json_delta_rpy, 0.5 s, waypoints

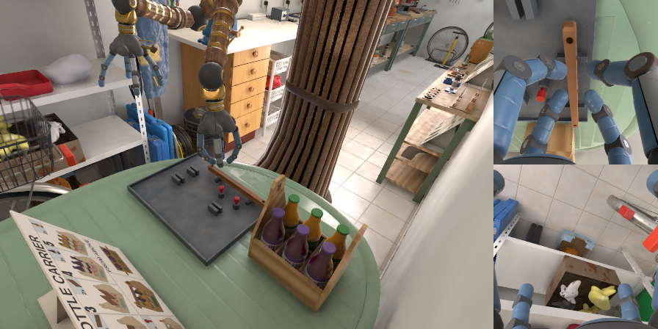R 695 -332 942, 8 6 -100, 98 -21 7, 195, tips 0 -110 179, 109 0 179, 0 109 179, -109 0 179. L 579 136 812, -1 24 -97, -60 -78 -18, 38, tips 0 30 178, 28 0 179, 0 -28 179, -28 0 179. Base. Camera 1031 762 1384, -54 -59 -60, -78 62 10

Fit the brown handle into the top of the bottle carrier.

{"right": {"position": {"x": -0.2, "y": -0.2, "z": 0.3}, "rotation": {"roll": 0.0, "pitch": -0.1, "yaw": 0.0}}, "left": {"position": {"x": 12.5, "y": -29.4, "z": -15.4}, "rotation": {"roll": 2.2, "pitch": 1.7, "yaw": 1.1}, "grip": 0.17, "thumb": {"thumb_x": 0.0, "thumb_y": -1.9, "thumb_z": -1.1}, "index": {"index_x": -3.9, "index_y": 0.0, "index_z": -1.4}, "middle": {"middle_x": 0.0, "middle_y": 3.9, "middle_z": -1.3}, "ring": {"ring_x": 3.8, "ring_y": 0.0, "ring_z": -1.4}}}
